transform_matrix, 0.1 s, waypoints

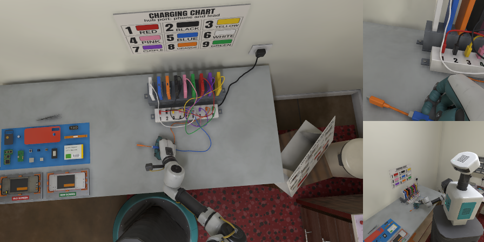R 324 -404 820, 40 27 -88, 61 -79 3, 2, tips 18 34 106, 19 58 108, 6 45 64, -10 43 56, -22 41 51. Base. Camera 166 -430 2091, 13 -11 -99, -70 -71 -1
matrix: 0.687 0.609 0.396 0.324 0.545 -0.793 0.273 -0.404 0.480 0.029 -0.877 0.820; gripper: 0.002; thumb: 0.018 0.034 0.106; index: 0.019 0.058 0.108; middle: 0.006 0.045 0.064; ring: -0.010 0.043 0.056; little: -0.022 0.041 0.051
base: 0.000 0.000 0.000

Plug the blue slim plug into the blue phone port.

matrix: 0.686 0.614 0.391 0.324 0.548 -0.789 0.277 -0.404 0.479 0.024 -0.878 0.818; gripper: 0.000; thumb: 0.018 0.037 0.105; index: 0.019 0.053 0.106; middle: 0.006 0.044 0.067; ring: -0.010 0.042 0.059; little: -0.021 0.041 0.053
